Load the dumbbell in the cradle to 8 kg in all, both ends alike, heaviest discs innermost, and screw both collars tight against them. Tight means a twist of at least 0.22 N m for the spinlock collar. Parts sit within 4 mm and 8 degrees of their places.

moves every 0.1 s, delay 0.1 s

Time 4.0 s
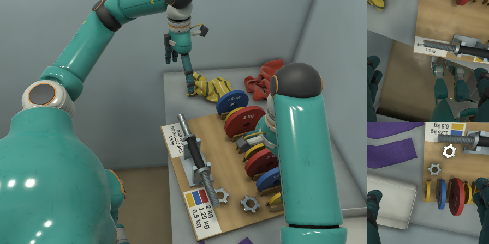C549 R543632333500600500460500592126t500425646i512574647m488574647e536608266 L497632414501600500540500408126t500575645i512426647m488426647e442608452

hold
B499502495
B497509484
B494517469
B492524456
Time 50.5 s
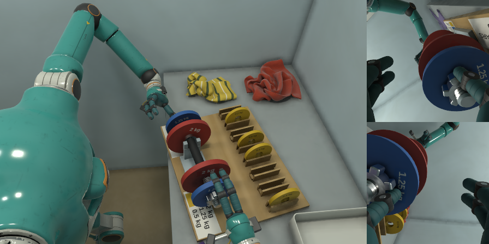C549 R523664338470500595486401495085t500453646i512556647m488556646e482677238 L484678409529500404565574520085t500546646i512444647m488444646e417625479

R488530500t500488499e487512497 L529487507t500511499
R475524496t500486499 L519476504t500506499
R470508494t500490499 L505471500
R471495493 L494471497
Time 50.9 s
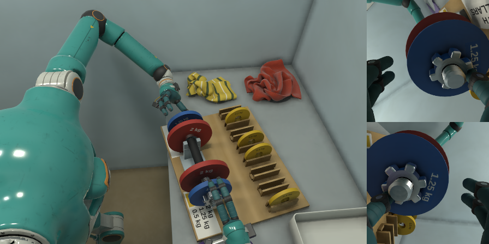C549 R520675338470500595485401495095t500444646i512556647m488556646e478681236 L495674411529500404564574520099t500561645i512444647m488444646e419629479

R478484495 L483479494t500495501
R487476498t500501500e499489489 L475488491t500491502
R499472501t500504500e509486496 L470501489t500488503
R510474505t500506501e516488504 L470514489t500486503
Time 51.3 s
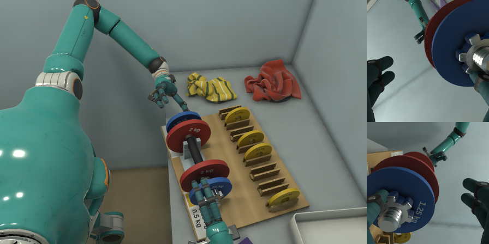C549 R511669336470500595485401496103t500435644i512556647m488556646e473679230 L491664409530500405566572521106t500567643i512444647m488444646e417616477

R521483508t500508501 L477528491t500489502
R529494510t500507501 L490534494
R530508510t500503500 L508530501t500503500
R524520509 L519525504t500506499e504536506
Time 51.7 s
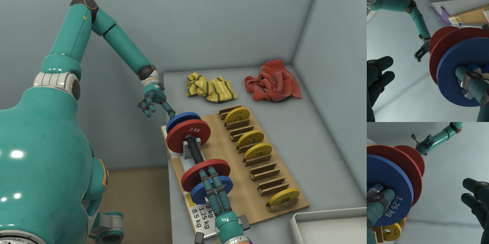C549 R517661339469500595486401495093t500446646i512556647m488556646e480676234 L482672406530500405566572521086t500548647i512444647m488444646e416618478

R512529506 L527513506t500511499e508528503
R501533503t500491500 L531501506t500513499e509520501
R487532499t500489499 L530487506t500513498e509507501
R476522496t500488499 L521475504t500507499
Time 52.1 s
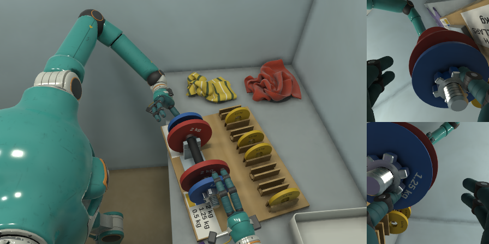C549 R524670341470500596485401495087t500451646i512556647m488556646e482679240 L491679408530501404563575520093t500554646i512444647m488444646e419630479

R471506493t500492499 L506471500t500503499
R470497493e483499481 L492474496
R478484495e491492483 L482480493t500496501
R487476498t500502500e499490489 L474489491t500492502
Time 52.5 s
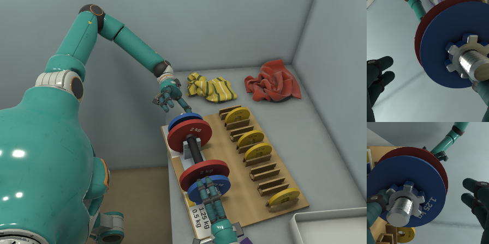C549 R513674339470500596485401495101t500438645i512556647m488556646e474682233 L495667408530501405564574521105t500566644i512444647m488444646e419623479

R499473502t500505501e508489497 L470502490t500488503
R510474505t500507501 L470515489t500485503
R521483507t500508501 L477529491t500489501
R529495510t500507501 L492534495t500498500
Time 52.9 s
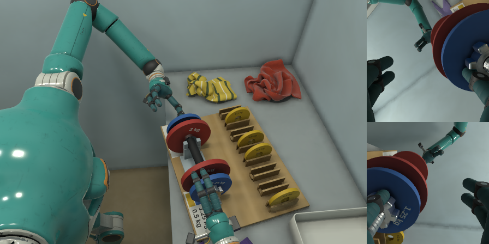C549 R512663339469500595486401496101t500438645i512556647m488556646e477677232 L485666405530500405567571521092t500553646i512444647m488444646e417614477

R529509511t500504501 L509530501t500502500
R523521508 L519524504t500506500
R511529505t500496500e501509511 L527513506t500511499
R500533503t500492499e493511504 L531502506t500514499
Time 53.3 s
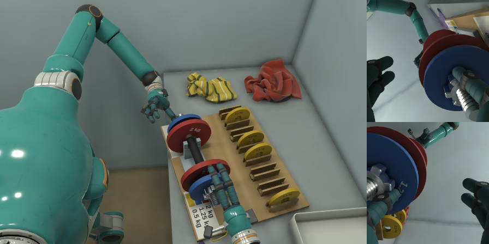C549 R522664343470500595486401495087t500452646i512556647m488556646e483677239 L486677404529500404565573520083t500545646i512444647m488444646e418627479

R487531499t500489499e486513496 L530486506t500514499
R474524496t500487498 L521476504t500507499
R469508493t500491498 L505472500
R470495493t500494499 L493472496t500499500
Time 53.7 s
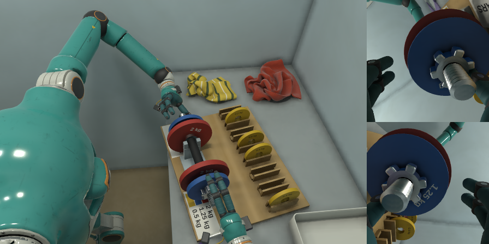C549 R519675343470500595485401495095t500444646i512556647m488556646e479682238 L497674407529500404564574520100t500562645i512444647m488444646e421630479

R478483495 L482479493t500495501
R487476498t500502501e500489489 L474490491t500492501
R500474502t500505501e509487497 L471504490t500489502
R510477505t500509502e514489505 L474515490t500488502
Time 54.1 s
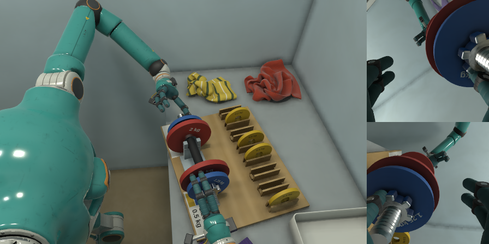C549 R510669341470500595485401496105t500434644i512556647m488556646e474680232 L492664405530500405566572521104t500566644i512444647m488444646e418617478

R510485504t500511502 L483517493t500494501
R508495502t500510502
Rt500507501 L499504500t500502500
Rt500505501 Lt500505500
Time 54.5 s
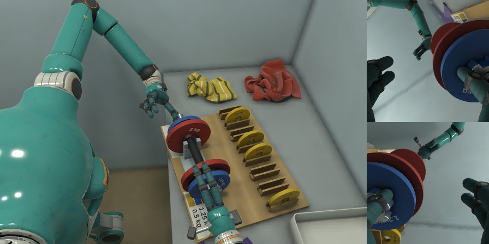C549 R512662342470500595486401496097t500442645i512556647m488556646e478676233 L485668402530500405566573521089t500550646i512444647m488444646e417616477

Rt500504500 Lt500506500
R502500501 L499504500t500506499
R508498503 L497510499t500507499
R515497506t500501500 L495517498t500507499
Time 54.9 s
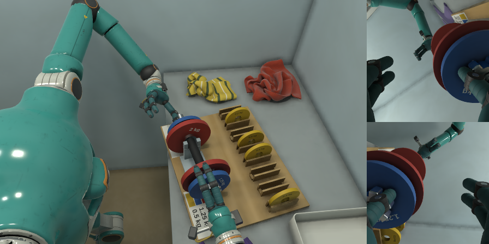C549 R513662342470500595486401495093t500446646i512556647m488556646e479677233 L485667402530500404565573520091t500552646i512444647m488444646e417616477

R523502508 L500525499t500508499
R526509510t500499500 L509528501t500509499
R521521509t500497500 L520523505
R511529506t500495500e501509510 L528513507t500510499
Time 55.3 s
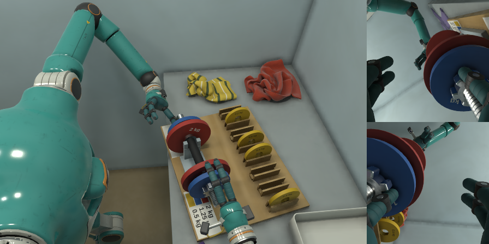C549 R521662345470500595486401495090t500449646i512556647m488556646e484677240 L484676401529500404565573520092t500553646i512444647m488444646e418625479

R496531501t500493499e492511501 L530499508
R484528497t500492499e485513494 L525486507t500506499
R473517494t500492499e481510487 L514477503t500503499
R469505492e480505481 L503473499t500500499
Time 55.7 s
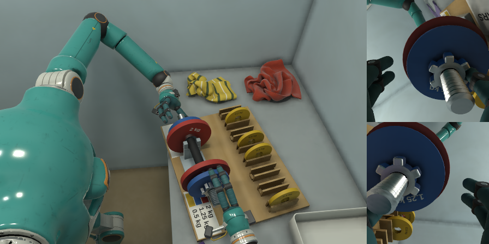C549 R521674346470500595485401495093t500446646i512556647m488556646e481681241 L496676405529500404564574520101t500562645i512444647m488444646e421632479

R472491493t500496500e485498481 L490474495t500497500
R479480495t500499500e493492484 L480481492t500494501
R491473499t500502500 L473493490t500491502
R503471503t500506501 L469505489t500486503
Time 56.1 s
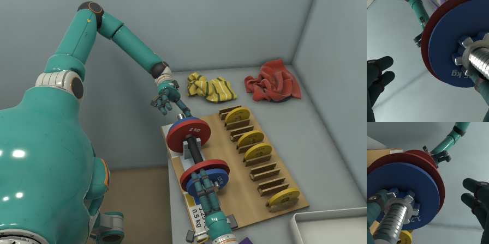C549 R510671343470500595485401496103t500436644i512556647m488556646e475681234 L494665403530501405565573521107t500569643i512444647m488444646e419621478

R516475506t500511502 L470520488t500484503
R529482510t500517503 L477534490t500489501
R537498513t500515502 L499534498
R531516513e514503522 L514530503
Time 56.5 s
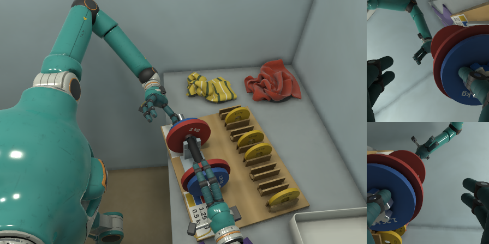C549 R514661345470500595488401496096t500443645i512556647m488556646e481677236 L483670399530500405566572521091t500552646i512444647m488444646e417620478

R516526508e504508514 L522518505t500504500
R504529503t500496500e496512508 L527506507t500508500
R495527500t500493500e491512502 L526495507t500509500
R489522499t500489500 L520489506t500508500
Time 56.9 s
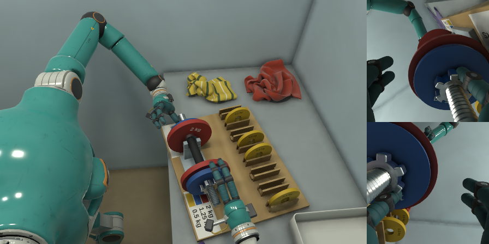C549 R523669348470500595485401495084t500454646i512556647m488556646e484679243 L491679401530501404564574520089t500550646i512444647m488444646e420633479

R487514498t500489499 L513488504
R487512498t500486499 L510488503t500504499
R488511498t500485498 L509489503
Rt500484498
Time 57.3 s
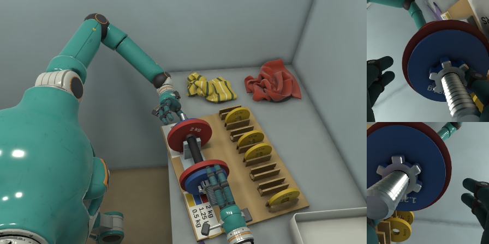C549 R521673348472499596483402494087t500452646i512556647m488556646e481682242 L495677402529501404562576519097t500558646i512444647m488444646e421633479

Rt500484497
Rt500484497 Lt500499500
R493508499t500484497 L507494503t500498500
R497504499t500484497 L504500502t500497500
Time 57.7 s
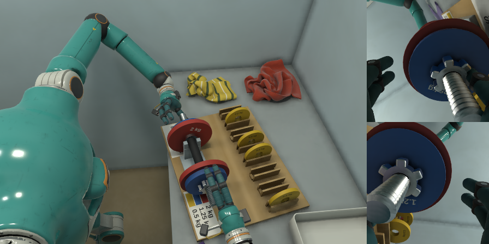C549 R520673348471499596482402494091t500448646i512556647m488556646e481682242 L495677402529500404561577518098t500560645i512444647m488444646e422633479

R501501498t500484497 L502505504e501501500
R505503491t500485497 L501506511e500499500
R509506482t500489498 L499504520t500499501e498496500
R511504473t500497499 L497501529e497491500
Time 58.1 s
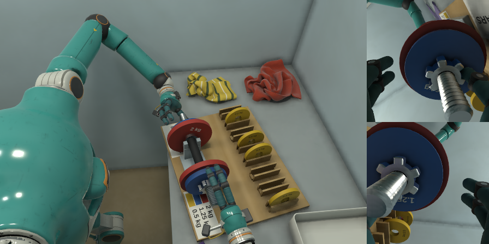C549 R521672346470500595484401494103t500436644i512556647m488556646e482681242 L496679404529500404563575519095t500557645i512444647m488444646e422634479

R512502468t500509502 L496498534
R511497467t500511502 L496492535
R510491470t500510502e498488487 L497486532t500501500
R507482479e501488491 L498478523
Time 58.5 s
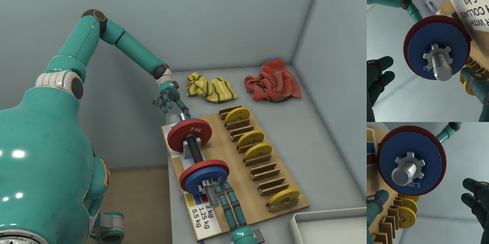C549 R526673333470500595485401495101t500438645i512556647m488556646e480679237 L494677418530501405564574520095t500556646i512444647m488444646e420628479

R504473488e502494497 L499471514
R501468494e503493498 L500467507
R501466498 L500466502
R501472499 L500472500
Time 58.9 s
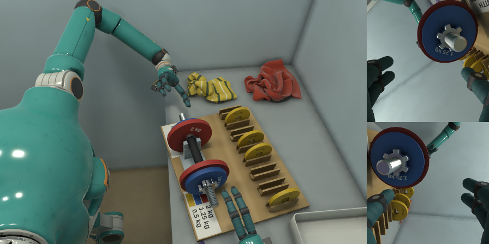C549 R528662326470500595485401495096t500443646i512556647m488556646e481675234 L493665426530501405564574521095t500557646i512444647m488444646e418618478

R500482500 L500482500
R500490500 L501491501
L500497500
hold
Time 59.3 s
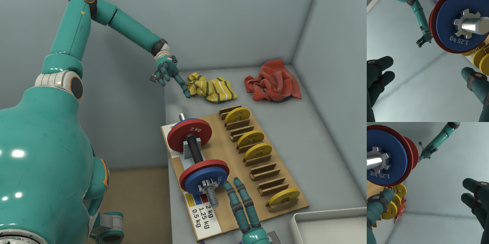C549 R528653326470500595485401495095t500443646i512556647m488556646e483671234 L493656426530501404565574520095t500557646i512444647m488444646e417611476

L500500500
hold
hold
hold
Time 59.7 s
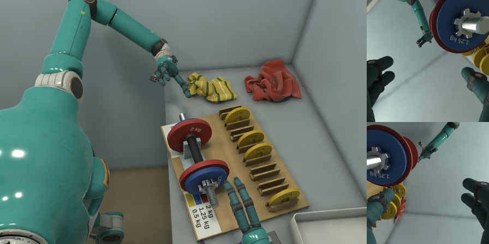C549 R528653326470500595485401495095t500443646i512556647m488556646e483671234 L493656426530500404565574520095t500557646i512444647m488444646e417611476

hold
hold
hold
hold
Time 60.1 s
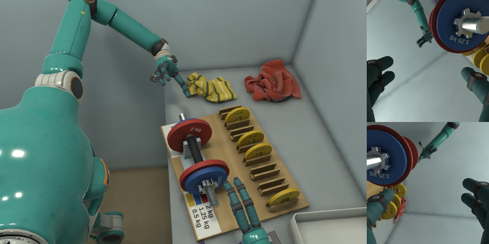C549 R528653326470500595485401495095t500443646i512556647m488556646e483671234 L493656426530500404565574520095t500557646i512444647m488444646e417611476

done
